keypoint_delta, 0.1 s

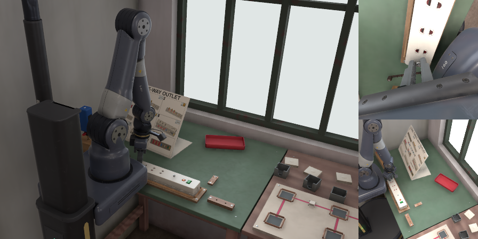R -138 818 1245, -9 100 0, 1 0 -100, 14. Base. Camera 882, 1 45 89, 100 -3 0

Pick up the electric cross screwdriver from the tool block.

R500495500500500510500501492 B500500500
